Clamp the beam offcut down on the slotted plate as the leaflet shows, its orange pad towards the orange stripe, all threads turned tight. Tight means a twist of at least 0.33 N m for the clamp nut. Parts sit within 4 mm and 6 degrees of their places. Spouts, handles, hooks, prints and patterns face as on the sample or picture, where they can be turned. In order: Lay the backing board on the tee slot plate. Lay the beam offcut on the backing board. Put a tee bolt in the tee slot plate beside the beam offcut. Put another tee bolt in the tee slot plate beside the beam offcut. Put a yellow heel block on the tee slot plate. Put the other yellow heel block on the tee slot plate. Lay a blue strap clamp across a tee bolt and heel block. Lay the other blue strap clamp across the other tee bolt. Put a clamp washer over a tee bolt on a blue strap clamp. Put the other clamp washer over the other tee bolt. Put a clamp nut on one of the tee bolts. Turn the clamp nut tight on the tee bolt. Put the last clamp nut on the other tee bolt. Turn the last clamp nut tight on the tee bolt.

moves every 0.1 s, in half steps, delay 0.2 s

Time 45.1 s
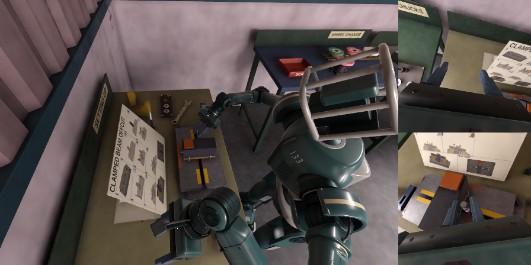C548 R506693415443570456438499578027e596675480 L484635280442581492485499599074e559625233

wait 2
R508478507
R512454514
R512434525
R500428537500502500500
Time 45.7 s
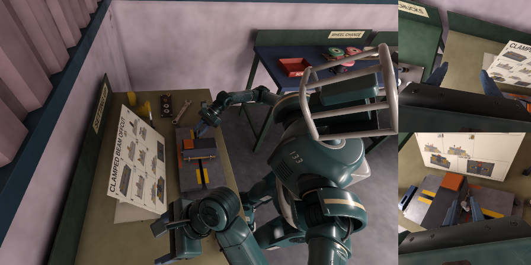C548 R507689416443570457438499578027e597674481 L484635280442581492485499599074e559625233

R468450554500508500500
R440478565499510498500
R430494564499510498500
R437496555498510501500
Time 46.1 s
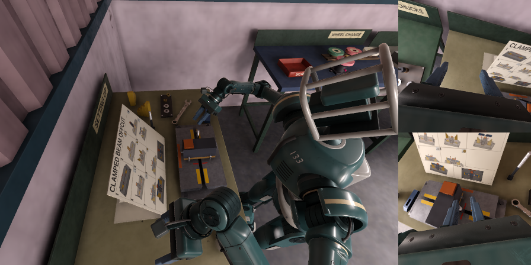C548 R503677426442570459441499581027e596668483 L484635280442581492485499599074e559625233

R464500534
R489500513
hold
hold
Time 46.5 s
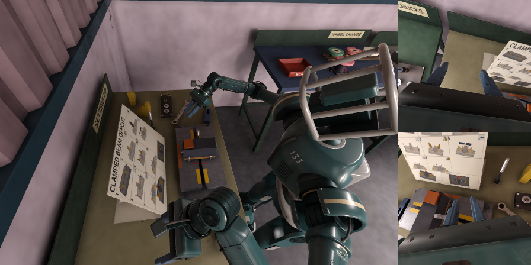C548 R493677435440570461445500583027e590669481 L484635280442581492485499599074e559625233

hold
B500498502
B499495504
B499491508
B498487511
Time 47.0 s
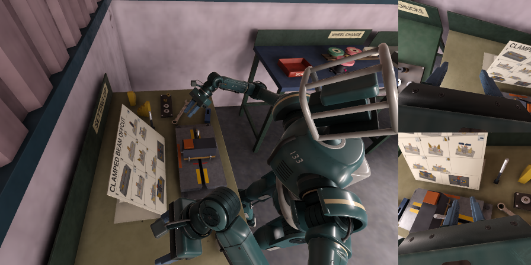C548 R493677435440570461445499584027e590669482 L484635280442581492485499599074e559625233

B498483514
B497479517
B497476520
B497474522
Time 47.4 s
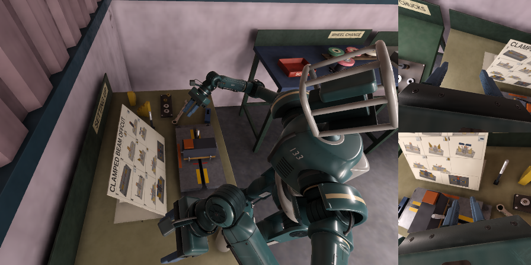C548 R492677437441570459443499582027e587669486 L488635281442581490482499598074e564625237

B496471524
B496468527
B496466529
B496465530
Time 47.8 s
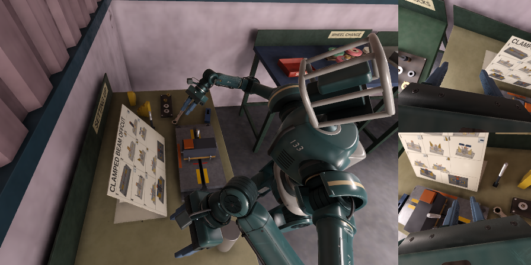C548 R489677439444570455437499578027e581669495 L495635284443581486476499597074e574625245

B496463531
B496462532
B495461533
B495461533
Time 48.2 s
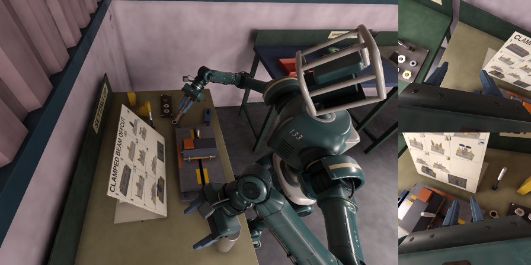C548 R485677442448570451431499572027e571669506 L505635289444581481467499594074e587625256

B495461533
B496462533
B496462532
B496463531
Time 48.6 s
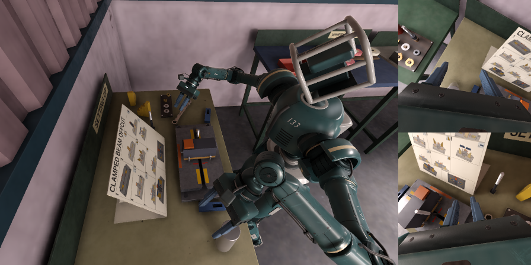C548 R480677446453570446424499565027e560669517 L516635295447581476458499591074e600625270

B496465529
B496468528
R499500498 B496470526
B496472524
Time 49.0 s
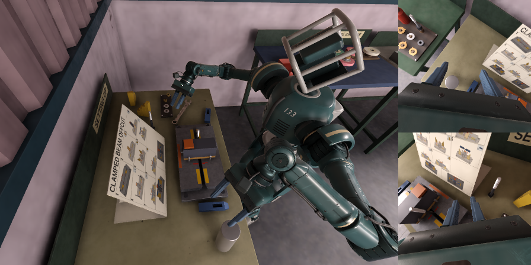C548 R475677448459570441418500557027e548669527 L525635301449581471450499586074e611625285

B497475521
B497478518
B498481516
B498485513
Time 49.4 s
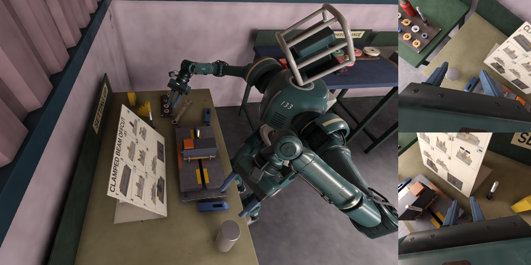C548 R472677450463570439414499552027e538669534 L531635306451581468444499583074e619625297

B498488510
B499492506
B500496503
hold
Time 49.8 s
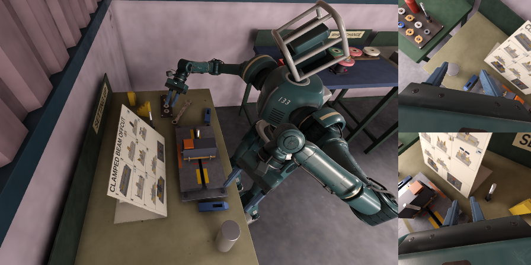C548 R469677451466570437412500548027e532669537 L535635310453581465440499580074e623625304

hold
hold
hold
hold
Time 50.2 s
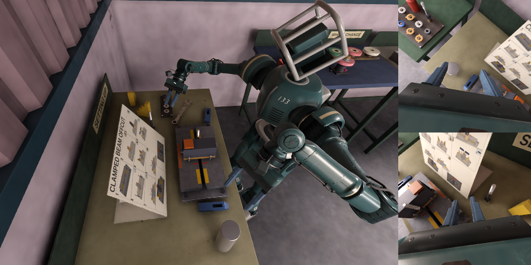C548 R468677451466570437412499547027e531669538 L535635310453581465440499580074e623625305

hold
R472498504500504500508
R444498510500506500500
R425498514500508500500
R421498514500510500500
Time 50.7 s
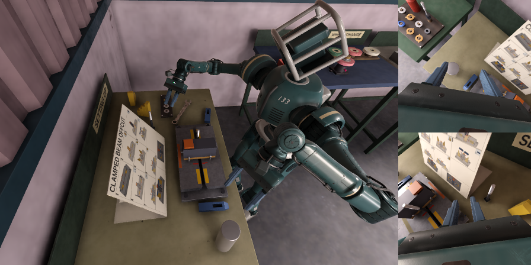C548 R466677451465570437412499548032e531669537 L535635311453581465440499580074e623625305

R422504511501510502500
R429516505501508502500
R452530497
R476536493
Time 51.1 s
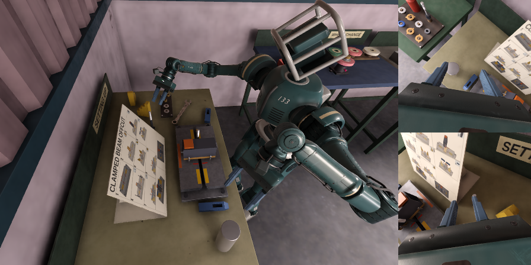C548 R450677454461570440416499554035e525670529 L535635311453581465440499580074e623625305

R492524493
hold
hold
hold
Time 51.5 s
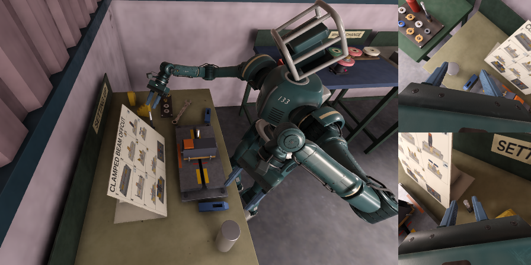C548 R443683453460570441416499555035e523671525 L535635311453581465440499580074e623625305

hold
hold
R492534490500502500500
R487566480
R486572478
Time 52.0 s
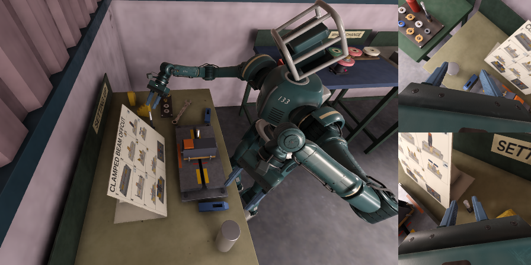C548 R443683453460570441417499555035e523672525 L535635311453581465440499580074e623625305

R489552483
R494528489
R498510496
hold
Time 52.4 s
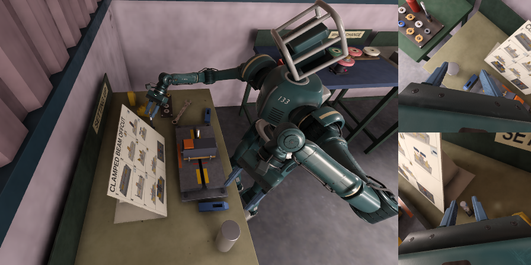C548 R440697448460570441417499556035e523676522 L535635311453581465440499580074e623625305

hold
R500500500500500500466
hold
hold
hold
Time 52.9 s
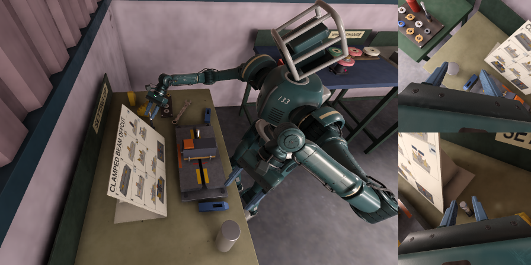C548 R440697448460570441417499556035e523677521 L535635311453581465440499580074e623625305

hold
hold
hold
hold
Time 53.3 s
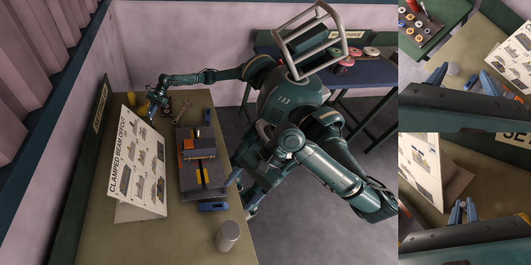C548 R440697448460570441417499556012e523677521 L535635311453581465440499580074e623625305

R504476500
R511450496
R533430486500498500500
R557424475500496500500
R570422470
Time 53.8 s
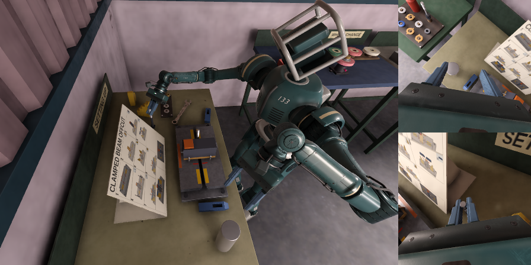C548 R442691448460570441417499556012e522675522 L535635311453581465440499580074e623625305

R574426468500496500500e496488505
R576430465
R577434457500496500500
R577440448500494500500
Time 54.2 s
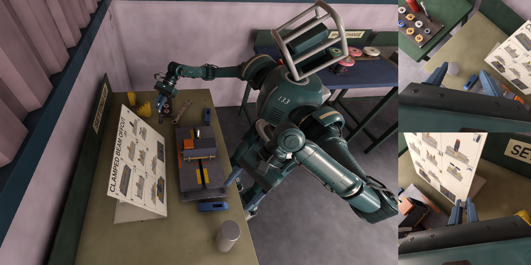C548 R457674441461570440416499554012e522671524 L535635311453581465440499580074e623625305

R575448442499494498500
R574458436500494500500
R573464430500494500500
R574472423500494500500
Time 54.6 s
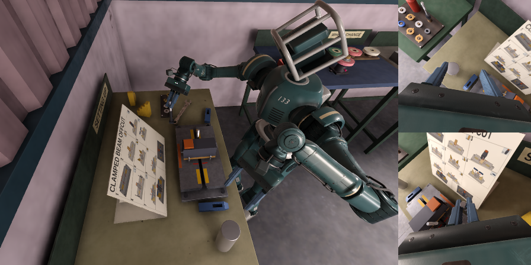C548 R473662430463570439414499551012e518669520 L535635311453581465440499580074e623625305

R570478420500494500500
R568484417500494500500
R566488413500494500500
R564494412500494500500e486498409
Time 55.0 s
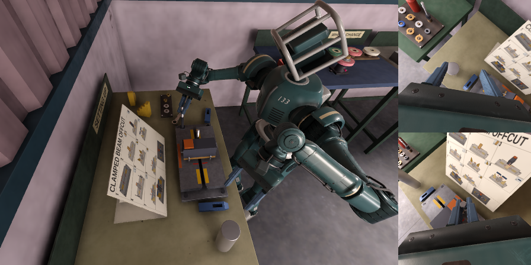C548 R489656413465570438412499547012e512666507 L535635311453581465440499580074e623625305

R561498412499494498500
R557506409497494499500
R553514406498494501500
R548522405
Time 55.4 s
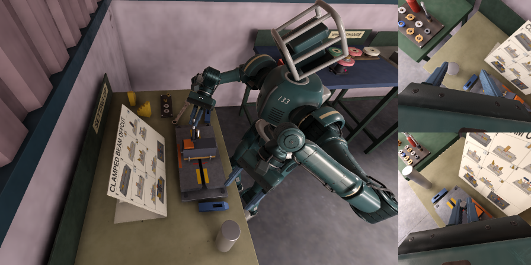C548 R502655394468570436410499544012e509665488 L535635311453581465440499580074e623625305

R542530406500496500500
R532540409500494500500
R523550410
R518558412497496499500
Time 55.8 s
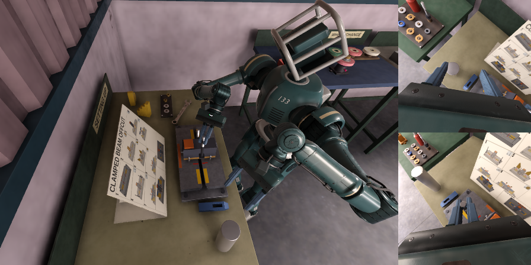C548 R512661373470570435409499540012e510665470 L535635310453581465440499580074e623625305

R515566416497496499500
R510574423
R508578432500498500500
R505570451
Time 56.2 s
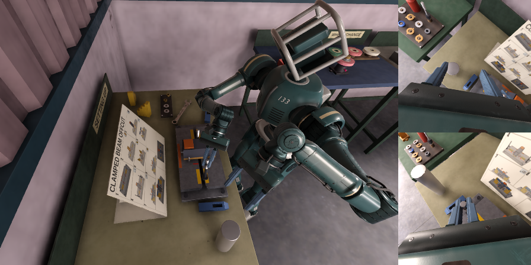C548 R516672357472569434407499538012e516669458 L535635310453581465440499580074e623625305

R502558474500498500500
R500534491
hold
hold
